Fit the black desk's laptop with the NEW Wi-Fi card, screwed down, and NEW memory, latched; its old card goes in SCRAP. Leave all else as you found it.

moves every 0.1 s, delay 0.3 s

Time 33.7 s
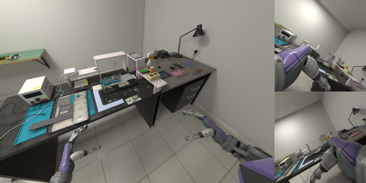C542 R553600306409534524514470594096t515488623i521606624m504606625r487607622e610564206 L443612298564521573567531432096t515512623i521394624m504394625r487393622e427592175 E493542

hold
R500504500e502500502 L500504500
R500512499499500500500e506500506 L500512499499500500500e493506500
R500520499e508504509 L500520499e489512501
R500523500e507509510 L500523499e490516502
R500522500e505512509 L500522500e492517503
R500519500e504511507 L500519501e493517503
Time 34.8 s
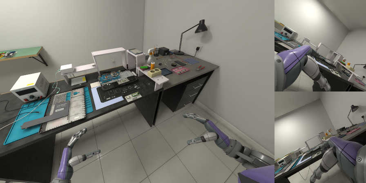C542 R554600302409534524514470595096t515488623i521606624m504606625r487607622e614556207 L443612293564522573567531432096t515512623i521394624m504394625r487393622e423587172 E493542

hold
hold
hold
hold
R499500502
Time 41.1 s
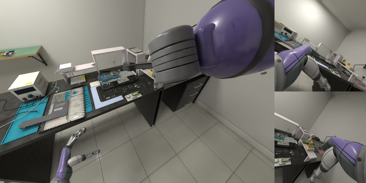C542 R517549333510591541522458588096t515488623i521606624m504606625r487607622e581501293 L443611293564521573567531432096t515512623i521394624m504394625r487393622e421587172 E493542

Li497500500m500533494r500520501
Li495500500m501555473r501551487
Li495500500m502550457r502562457
Lm502527461r502541448
Lr502514463
Lm500503492r501501484
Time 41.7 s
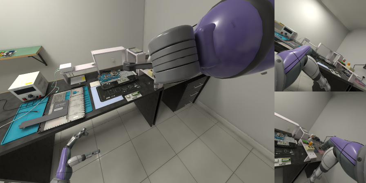C542 R517549333510591541522458588096t515488623i521606624m504606625r487607622e581501293 L443611293564521573567531432085t515512623i518395624m504429617r488419621e421587172 E493542

Lm500500495r500500494
Lm500500496
hold
Rr500499500
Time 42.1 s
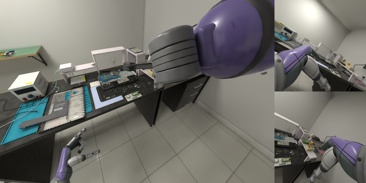C542 R517549333510591541522458588096t515488623i521606624m504606625r487607622e581501293 L443611293564521573567531432072t515512623i515395624m506456579r490460570e421587172 E493542

Ri501500500m501500500r500482501
Ri502500500r501452490
Ri502500500m502500500r502438461
Rr502457449
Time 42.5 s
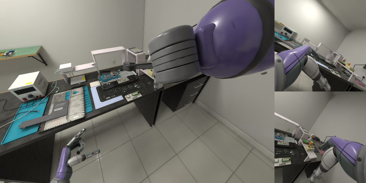C542 R517549333510591541522458588096t515488623i521606624m504606625r487605622e581501293 L443611293564521573567531432071t515512623i515395624m506457574r490460566e421587172 E493542

hold
Rr501498481
Rr500500492
hold
